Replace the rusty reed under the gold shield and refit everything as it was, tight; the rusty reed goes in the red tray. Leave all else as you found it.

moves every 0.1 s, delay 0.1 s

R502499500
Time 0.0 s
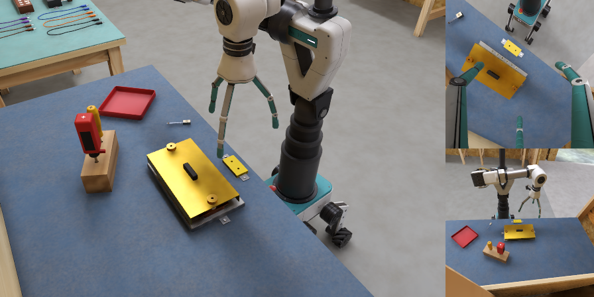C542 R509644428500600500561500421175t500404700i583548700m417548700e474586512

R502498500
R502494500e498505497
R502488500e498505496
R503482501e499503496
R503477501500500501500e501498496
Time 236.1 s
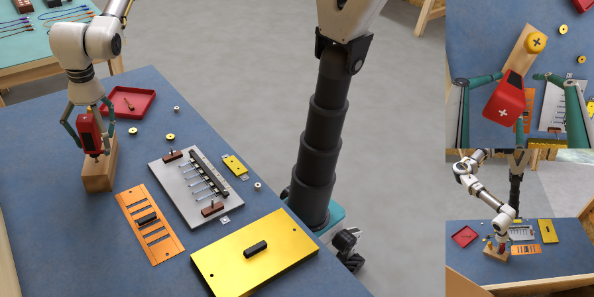C542 R420668442500600500600500510073t500451700i534519700m466519700e458573524

Ri495498500m505498500
Ri496497500m504497500
Ri496497500m504497500
Ri496497500m504497500
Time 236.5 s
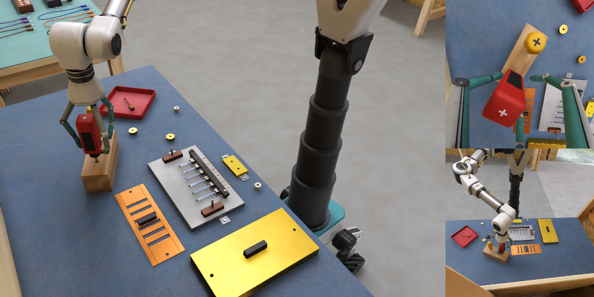C542 R420668442500600500600500510065t500451700i529517700m471517700e458573524

Ri495498500m505498500
Ri495498500m505498500
Ri495497500m505497500
Ri496497500m504497500
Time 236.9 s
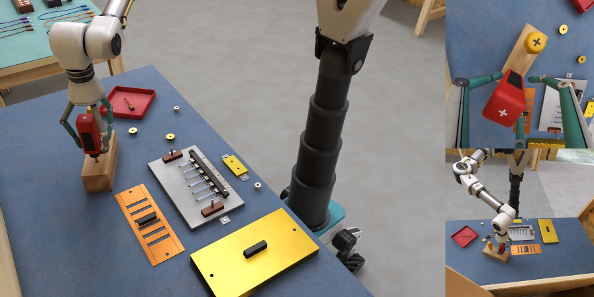C542 R420668442500600500600500510055t500451700i522513700m478513700e458573524

Ri496497500m504497500
Ri496497500m504497500
Ri495498500m505498500
Ri495498500m505498500
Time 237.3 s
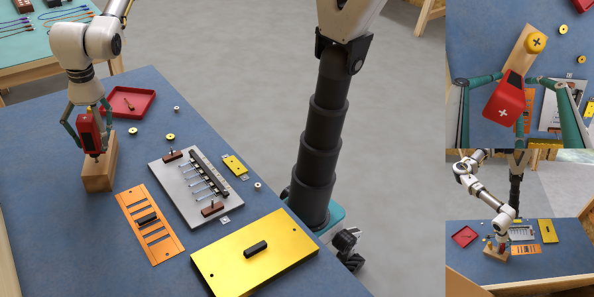C542 R420668442500600500600500510047t500451700i517510700m483510700e458573524

Ri495498500m505498500
Ri496497500m504497500
Ri496497500m504497500
Ri496497500m504497500
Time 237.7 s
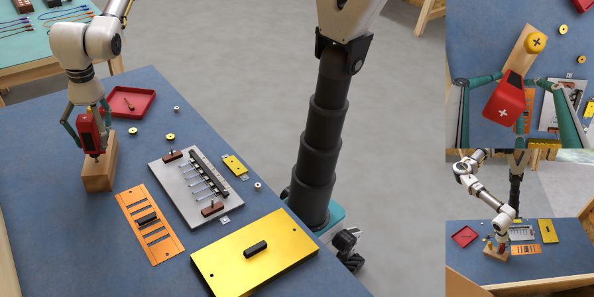C542 R420668442500600500600500510038t500451700i511507700m489507700e458573524

Ri496497500m505497500
Ri495497500m505498500
Ri495497500m505497500
Rt500502500i498499499m502499499
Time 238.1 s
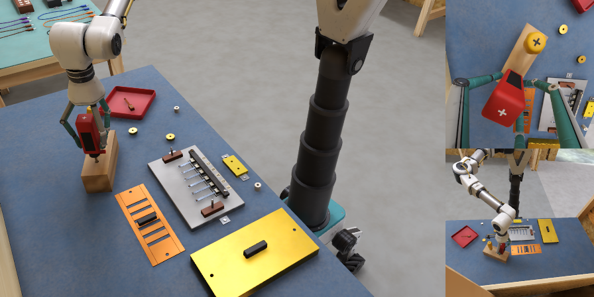C542 R420668442500600500600500510030t500450700i507504700m494504700e458573524

Rt500519497i479488489m520488489
Rt500537492i461478475m539478475
Rt500548486i450471462m550471462
Rt500546487i451471463
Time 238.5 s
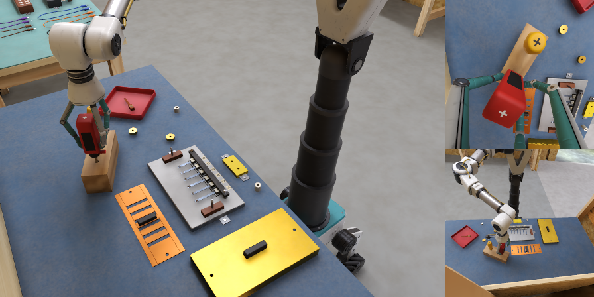C542 R420668442500600500600500510024t500454698i504503699m497503699e458573524

Rt500547487i450470462m550470462
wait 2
R503489499
R503481499e499490501
R502472499e498485500
R502467500
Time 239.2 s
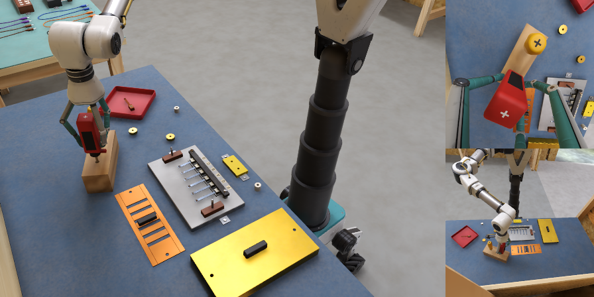C542 R420666442500600500600500510024t500456698i504504699m497504699e458572524

R502466499
R502465499
R502467499
R502470499
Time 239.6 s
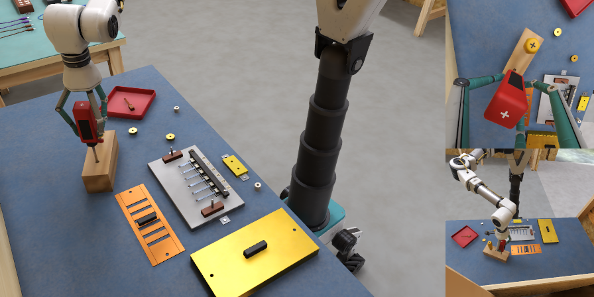C542 R420656442500600500600500510024t500456698i504504699m497504699e457567525

R502479500
hold
hold
hold
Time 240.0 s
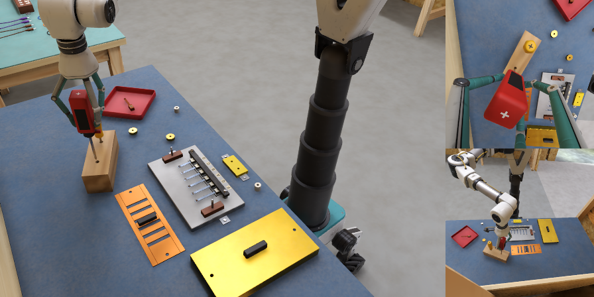C542 R420649442500600500600500510024t500456698i504504699m497504699e457564526

hold
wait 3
R509493503
R518488506
R537487512500500500500e497494523
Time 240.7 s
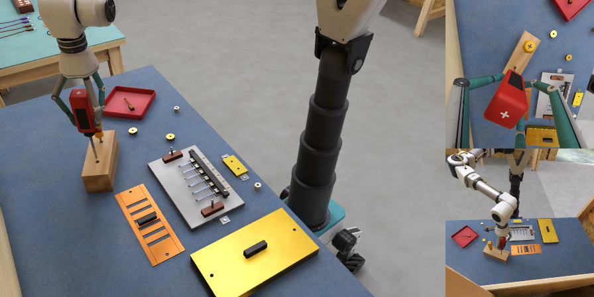C542 R421649442500600500600500510024t500456698i504504699m497504699e457564526

R554489518499500499500e497493534
R567494523e498496539
R574497525e499499538
R577501526e500500534
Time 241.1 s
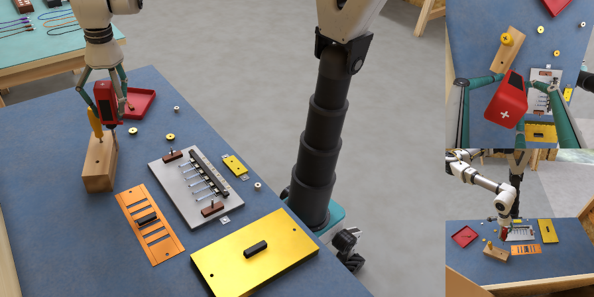C542 R437646447500600499600500510024t500456698i504504699m497504699e456562536

R578502526500500498500
R577502527
R577502526
R574507525500500498500
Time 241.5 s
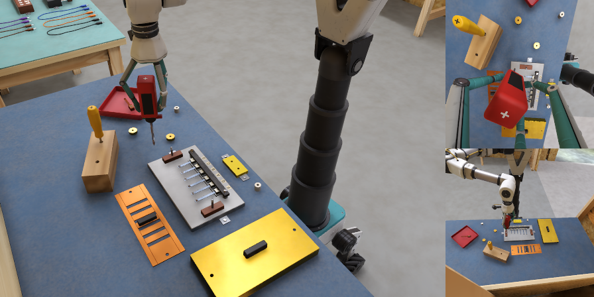C542 R461647455501600499600499510024t500456698i504504699m497504699e456562546

R567512523e502510513
R549518517e501511511
R529520510499500499500e502511505
R514517504e501509506
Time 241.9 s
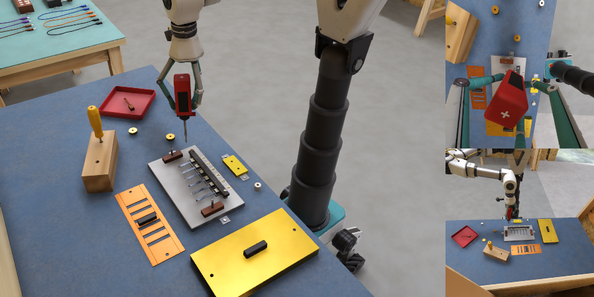C542 R481652462502600498599498510024t500456698i504504699m497504699e457565550

hold
hold
hold
hold
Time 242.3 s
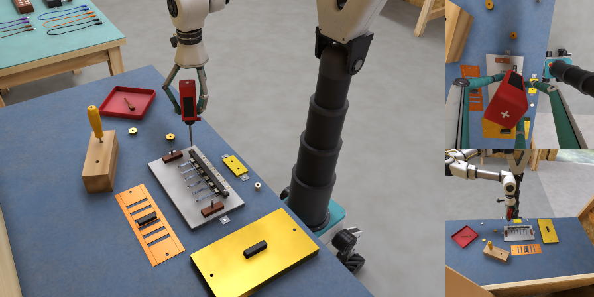C542 R483655462503600498599497510024t500456698i504504699m497504699e457567551

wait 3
R501499499
R500500499
R500502499501499500500
R501503499
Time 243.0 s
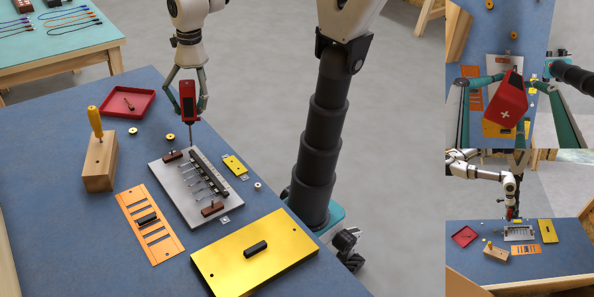C542 R483656462503600498599497510024t500456698i504504699m497504699e457567551

R501504500
R502503500
R502503500
R502502500
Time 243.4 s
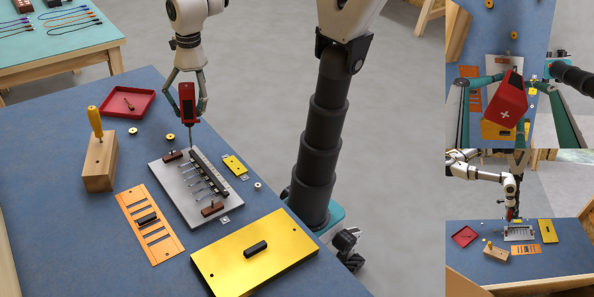C542 R483657462503600498599497511024t500456698i504504699m497504699e457568550

R502503500
R502503500
R502502500
R502498500
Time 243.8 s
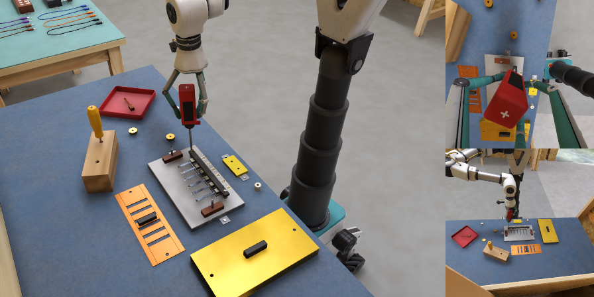C542 R483659462503600498599497511024t500456698i504504699m497504699e457569550

hold
hold
hold
hold
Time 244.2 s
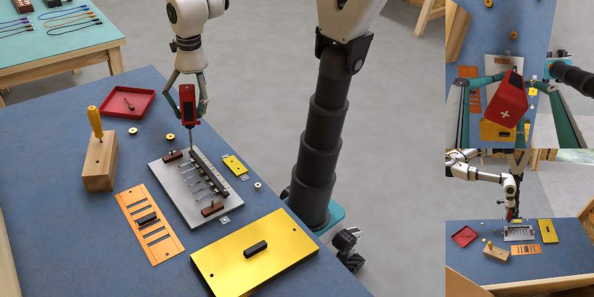C542 R483659462503600498599497511024t500456698i504504699m497504699e457569550

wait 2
R501500500
R501502500
R501503500
R501504500
hold
